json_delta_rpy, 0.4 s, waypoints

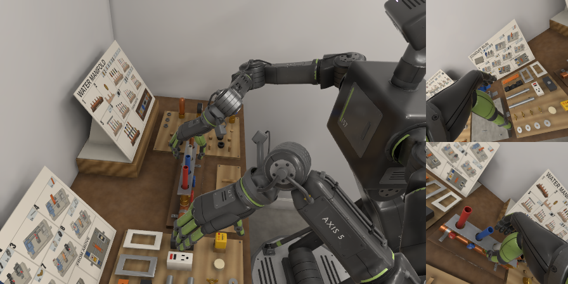R 551 -79 970, 0 1 -100, 99 -10 0, 54, tips 15 12 124, 21 81 125, 4 81 125, -12 82 122, -27 84 109. L 519 299 1113, 0 0 -100, -100 0 0, 96, tips 15 12 123, 21 -106 124, 4 -106 125, -13 -107 122, -28 -104 102. Base. Camera 584 650 1635, -11 -76 -64, -99 8 8

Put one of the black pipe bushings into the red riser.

{"right": {"position": {"x": -0.7, "y": -0.4, "z": 36.7}, "rotation": {"roll": 0.0, "pitch": 0.1, "yaw": 0.0}, "thumb": {"thumb_x": -0.5, "thumb_y": -0.2, "thumb_z": 0.0}, "index": {"index_x": 0.0, "index_y": 0.9, "index_z": 0.0}, "middle": {"middle_x": 0.1, "middle_y": 0.2, "middle_z": 0.0}, "ring": {"ring_x": 0.0, "ring_y": 0.2, "ring_z": 0.0}, "little": {"little_x": 0.2, "little_y": 0.0, "little_z": 0.0}}}
